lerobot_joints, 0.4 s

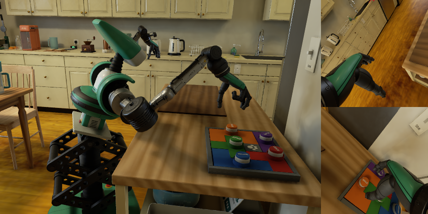R joints 123 92 -66 99 81 -93 22, 489 -519 998, -1 2 -100, 95 -32 -2, 75, tips 15 1 124, 24 92 126, 6 92 125, -10 41 63, -22 40 57. L joints 109 76 -38 91 64 -110 29, 510 510 1057, 0 0 -100, -87 -49 0, 96, tips 15 12 123, 21 -106 124, 4 -106 125, -12 -107 122, -28 -104 102. Torso joints 89. Base. Camera -79 -1268 1284, 33 89 -32, 94 -34 2
{"right_j1.pos": 123.2, "right_j2.pos": 91.7, "right_j3.pos": -65.5, "right_j4.pos": 98.6, "right_j5.pos": 80.7, "right_j6.pos": -93.5, "right_j7.pos": 22.1, "right_grip.pos": 78, "right_thumb_x.pos": 15.0, "right_thumb_y.pos": 1.5, "right_thumb_z.pos": 124.3, "right_index_x.pos": 23.8, "right_index_y.pos": 91.5, "right_index_z.pos": 125.8, "right_middle_x.pos": 6.4, "right_middle_y.pos": 91.8, "right_middle_z.pos": 125.2, "right_ring_x.pos": -10.1, "right_ring_y.pos": 40.9, "right_ring_z.pos": 63.3, "right_little_x.pos": -21.7, "right_little_y.pos": 39.8, "right_little_z.pos": 57.3, "left_j1.pos": 108.8, "left_j2.pos": 75.8, "left_j3.pos": -38.3, "left_j4.pos": 91.1, "left_j5.pos": 64.0, "left_j6.pos": -109.5, "left_j7.pos": 28.6, "left_grip.pos": 100, "left_thumb_x.pos": 15.1, "left_thumb_y.pos": 12.0, "left_thumb_z.pos": 123.1, "left_index_x.pos": 21.1, "left_index_y.pos": -105.7, "left_index_z.pos": 124.2, "left_middle_x.pos": 4.0, "left_middle_y.pos": -106.2, "left_middle_z.pos": 125.3, "left_ring_x.pos": -12.5, "left_ring_y.pos": -106.9, "left_ring_z.pos": 121.5, "left_little_x.pos": -28.1, "left_little_y.pos": -104.4, "left_little_z.pos": 102.2, "t1.pos": 89.1, "forward.pos": 0.0, "left.pos": 0.0, "turn_left.pos": 0.0}

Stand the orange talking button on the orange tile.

{"right_j1.pos": 126.2, "right_j2.pos": 95.3, "right_j3.pos": -59.7, "right_j4.pos": 109.5, "right_j5.pos": 85.3, "right_j6.pos": -102.8, "right_j7.pos": 28.5, "right_grip.pos": 79, "right_thumb_x.pos": 15.1, "right_thumb_y.pos": 1.2, "right_thumb_z.pos": 124.3, "right_index_x.pos": 23.8, "right_index_y.pos": 91.8, "right_index_z.pos": 125.8, "right_middle_x.pos": 6.4, "right_middle_y.pos": 92.1, "right_middle_z.pos": 125.2, "right_ring_x.pos": -9.8, "right_ring_y.pos": 40.7, "right_ring_z.pos": 65.8, "right_little_x.pos": -21.4, "right_little_y.pos": 39.5, "right_little_z.pos": 58.8, "left_j1.pos": 108.8, "left_j2.pos": 75.8, "left_j3.pos": -38.3, "left_j4.pos": 91.1, "left_j5.pos": 64.0, "left_j6.pos": -109.5, "left_j7.pos": 28.6, "left_grip.pos": 100, "left_thumb_x.pos": 15.1, "left_thumb_y.pos": 12.0, "left_thumb_z.pos": 123.1, "left_index_x.pos": 21.1, "left_index_y.pos": -105.7, "left_index_z.pos": 124.2, "left_middle_x.pos": 4.0, "left_middle_y.pos": -106.2, "left_middle_z.pos": 125.3, "left_ring_x.pos": -12.5, "left_ring_y.pos": -106.9, "left_ring_z.pos": 121.5, "left_little_x.pos": -28.1, "left_little_y.pos": -104.4, "left_little_z.pos": 102.2, "t1.pos": 89.0, "forward.pos": -0.2, "left.pos": -0.2, "turn_left.pos": 0.0}
